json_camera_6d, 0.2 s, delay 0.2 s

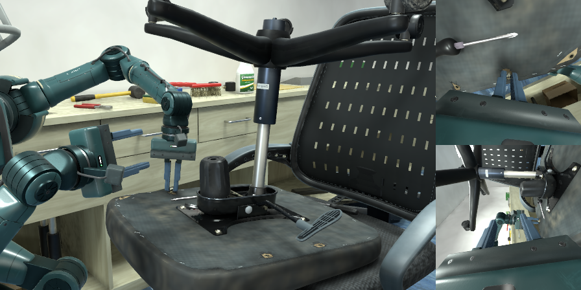R -145 8 761, 56 -18 81, 19 98 9, 50. L -117 103 1072, -8 98 17, -100 -7 -5, 11. Camera 988, -1 -98 -22
{"right": {"position": [-0.145, 0.008, 0.761], "rotation": [0.809, -0.101, -0.579, 0.188, 0.978, 0.093], "gripper": 0.050}, "left": {"position": [-0.117, 0.103, 1.072], "rotation": [0.035, 0.170, -0.985, -0.996, -0.072, -0.047], "gripper": 0.011}}

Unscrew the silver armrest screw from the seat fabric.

{"right": {"position": [-0.145, 0.008, 0.761], "rotation": [0.809, -0.101, -0.579, 0.189, 0.978, 0.093], "gripper": 0.050}, "left": {"position": [-0.117, 0.103, 1.072], "rotation": [0.409, 0.184, -0.894, -0.909, 0.000, -0.417], "gripper": 0.021}}
